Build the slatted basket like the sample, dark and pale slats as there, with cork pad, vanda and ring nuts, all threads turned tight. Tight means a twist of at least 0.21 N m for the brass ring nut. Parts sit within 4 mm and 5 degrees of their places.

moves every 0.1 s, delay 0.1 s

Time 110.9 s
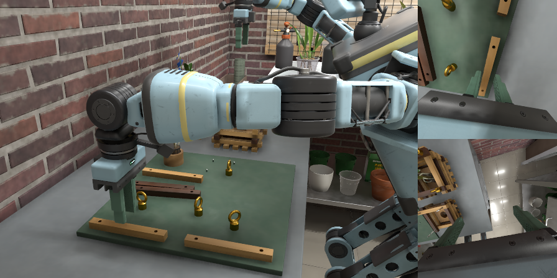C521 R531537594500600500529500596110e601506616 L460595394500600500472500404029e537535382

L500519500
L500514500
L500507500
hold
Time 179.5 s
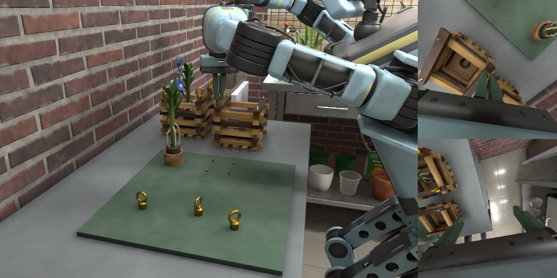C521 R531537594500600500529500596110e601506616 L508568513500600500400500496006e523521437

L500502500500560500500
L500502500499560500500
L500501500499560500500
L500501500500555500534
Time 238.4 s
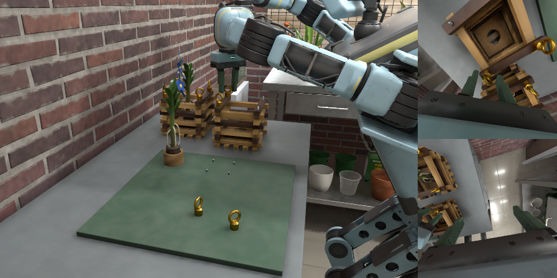C521 R531537594500600500529500596110e601506616 L516569541500600500412500452039e531519465

L500500500500443500469
L500500500500463500500
hold
L500501499500498500500
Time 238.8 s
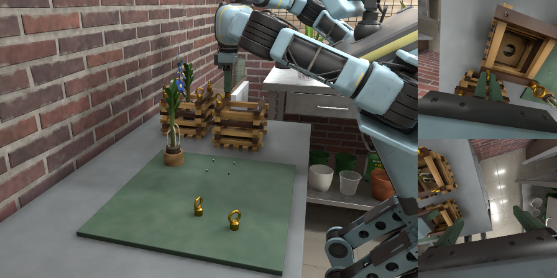C521 R531537594500600500529500596110e601506616 L516569541500600500481500402006e532516465

L500501499500503500500
L500501500500521500500
L500502500500543500500
L500502499500554500500
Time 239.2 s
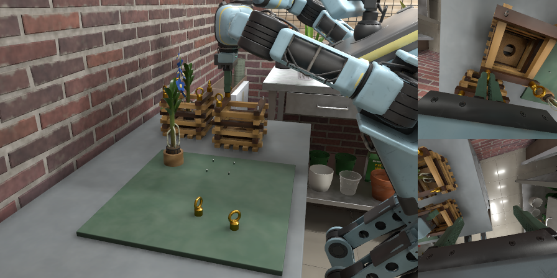C521 R531537594500600500529500596110e601506616 L516569541500600500470500404005e532517465

L500502499500557500500
L500502499500557500500
L500503500500557500500
L500504500500558500500e498506500
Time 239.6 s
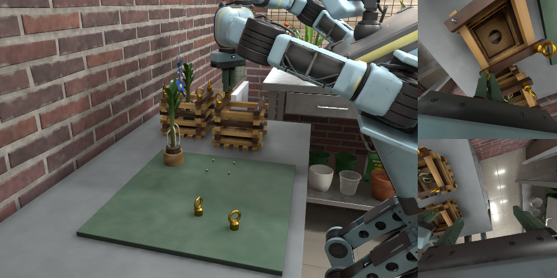C521 R531537594500600500529500596110e601506616 L516569541500600500410500456005e530520465

L500505500500557500500e498506498
L500507499500557500500e497507499
L500509499500558500500
L500510499499557500500
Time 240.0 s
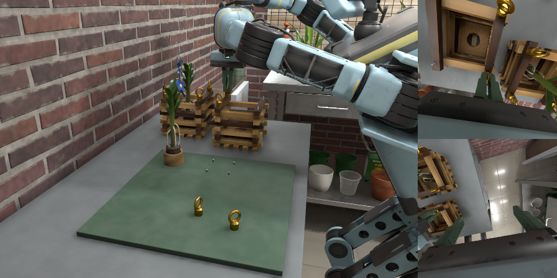C521 R531537594500600500529500596110e601506616 L516569541500600500404500529005e530522465

L500512499499557500500
L500512499499557500500
L500512499499557499500
L500512499499558499500
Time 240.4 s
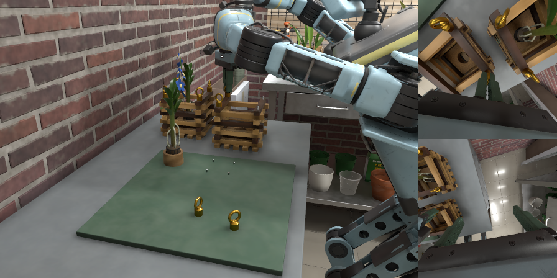C521 R532537594500600500529500596110e601506616 L516569541499600501468499595006e529524465

L500512499499558500500
L500512499499557500500
L500512499499554499500
L500512499499537499500
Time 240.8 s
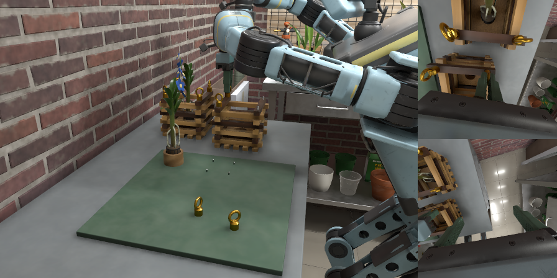C521 R532537594500600500529500596110e601506616 L516569541499600501550499587006e528527466

hold
L500512499499504500500
hold
hold
